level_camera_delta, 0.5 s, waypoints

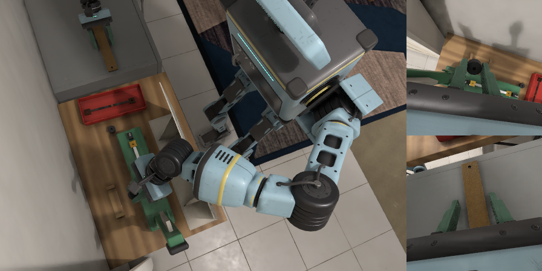R -228 1233 755, 27 70 -66, -93 1 -38, 54. L -65 973 150, -47 84 -27, -47 2 88, 25. Base. Camera 1264, 12 94 31, 99 -12 0

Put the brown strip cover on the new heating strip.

R499517500500500500460 L500500500500500500475 B500500500
